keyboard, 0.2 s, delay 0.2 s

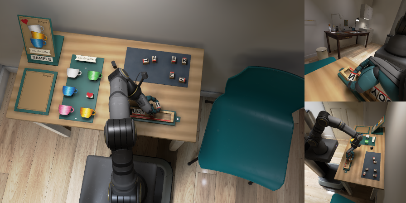R 30 1190 286, 61 78 16, 23 1 -97, 12, tips 13 22 104, 13 56 105, 5 37 53. Base. Camera 2068, 1 97 25, 100 -1 0

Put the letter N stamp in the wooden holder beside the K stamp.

> a1 s7 e6 x12
